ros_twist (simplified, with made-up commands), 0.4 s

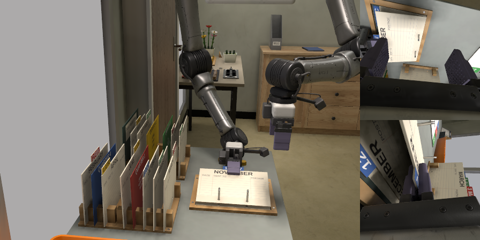R 359 -40 49, 97 -3 -23, 23 -1 97, 2. L 472 69 216, 0 0 -100, 100 -3 0, 94. Camera 1449 -102 593, -94 -9 -32, -10 100 0

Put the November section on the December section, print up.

right_twist: {linear: {x: 0.000, y: 0.000, z: -0.014}, angular: {x: -0.01, y: 0.01, z: 0.00}}
right_gripper: {position: 0.000}
left_twist: {linear: {x: 0.000, y: 0.000, z: 0.000}, angular: {x: 0.00, y: 0.00, z: 0.00}}
left_gripper: {position: 0.094}
